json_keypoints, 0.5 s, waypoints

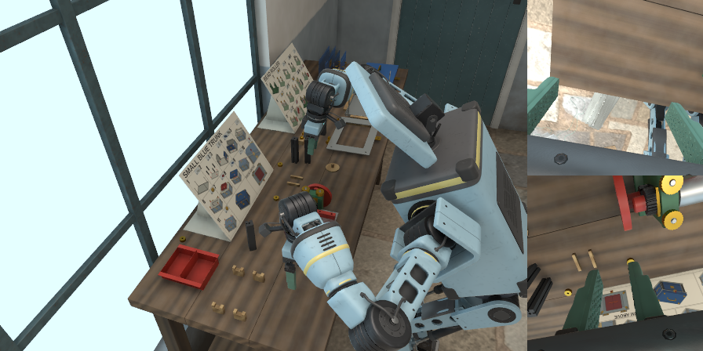R 485 -53 253, 12 1 -99, -1 100 1, 28. L 378 404 200, 0 0 -100, 0 -100 0, 110. Base. Camera 134 1076 1083, 34 -71 -62, -92 -38 -7
{"right": {"points": [471.1, -54.1, 372.1, 485.4, -76.6, 252.7, 485.0, -28.9, 253.2]}, "left": {"points": [378.4, 404.1, 320.3, 378.0, 339.7, 200.1, 377.8, 469.2, 200.4]}, "base": [0.0, 0.0, 0.000]}

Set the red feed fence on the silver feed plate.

{"right": {"points": [541.6, -141.3, 404.2, 542.7, -163.9, 284.0, 542.3, -116.2, 284.5]}, "left": {"points": [378.4, 403.9, 320.0, 377.9, 339.5, 199.8, 377.7, 469.0, 200.2]}, "base": [0.0, -0.1, 0.000]}
